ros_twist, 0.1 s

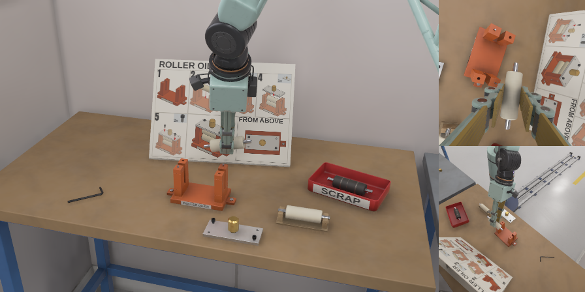R 591 -597 163, 12 -38 -92, 20 -90 39, 31. Camera 301 475 721, 25 -85 -46, -96 -28 0

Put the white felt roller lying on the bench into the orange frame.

twist: {linear: {x: 0.061, y: 0.036, z: -0.002}, angular: {x: -0.14, y: -0.16, z: -0.09}}
gripper: {position: 0.000}
